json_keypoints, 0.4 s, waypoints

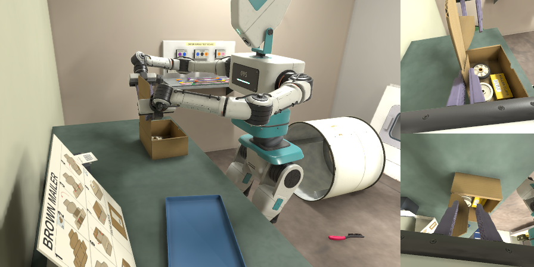R 515 -241 150, 3 66 -75, -100 4 -1, 41. L 571 -20 172, -5 -83 -55, -100 6 0, 9. Base. Camera 883 1075 554, -41 -83 -37, -90 43 4
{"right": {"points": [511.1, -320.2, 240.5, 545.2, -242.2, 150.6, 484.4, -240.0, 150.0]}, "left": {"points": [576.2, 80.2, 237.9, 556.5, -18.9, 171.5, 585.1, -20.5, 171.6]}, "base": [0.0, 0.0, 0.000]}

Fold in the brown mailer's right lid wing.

{"right": {"points": [498.8, -271.2, 273.2, 532.5, -205.7, 173.7, 472.1, -203.9, 172.8]}, "left": {"points": [570.6, 80.3, 234.1, 559.3, -18.6, 166.3, 579.9, -19.3, 167.1]}, "base": [0.0, -0.1, 0.000]}
